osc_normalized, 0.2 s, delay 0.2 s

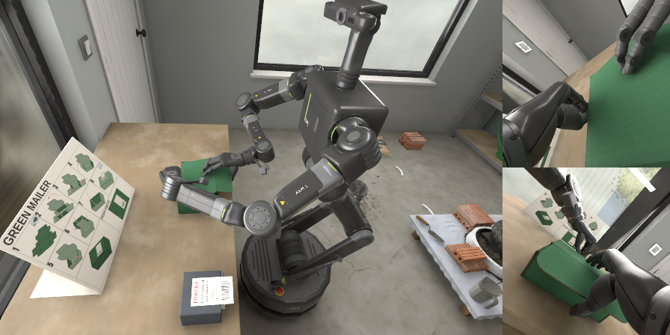R 402 -15 880, 53 5 -84, 84 9 54, 96, tips 15 -10 123, 21 103 125, 4 104 125, -12 104 121, -28 101 104. L 562 4 862, 8 -33 -94, -21 91 -35, 0, tips 13 -44 123, 20 -51 125, 4 -50 125, -13 -51 122, -27 -53 109. Base. Camera 405 765 1624, -13 -74 -66, -99 10 9

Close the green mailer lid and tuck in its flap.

[0.107, -0.006, 0.030, -0.021, 0.194, -0.007, -0.82, 0.000, 0.000, 0.000, 0.000, 0.000, 0.000, 0.000, 0.000, 0.000, 0.000, 0.000, 0.000, 0.000, 0.000, 0.000, -0.006, -0.004, 0.001, 0.000, 0.000, 0.000, 1.00, 0.003, -0.008, -0.007, 0.000, 0.000, 0.000, 0.000, 0.000, 0.000, 0.000, 0.000, 0.000, 0.000, 0.000, 0.000, 0.000, 0.000, 0.000]
